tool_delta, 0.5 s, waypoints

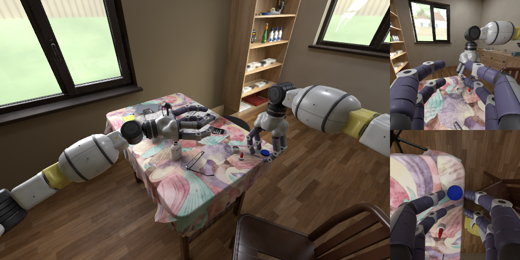R 363 635 703, -3 100 -2, 62 0 -79, 54, tips 29 -40 235, 29 39 235, -29 39 234, -29 -39 234. L 54 434 712, 94 0 33, 33 0 -94, 56, tips 29 41 235, 29 -41 235, -29 -41 235, -29 41 235. Camera 661, 0 57 82, 100 0 0

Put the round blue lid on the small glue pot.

R501500504504498500499t500500500i500500500m500500501r500500500 L500500500t500500500i500500501m500500501r500500501
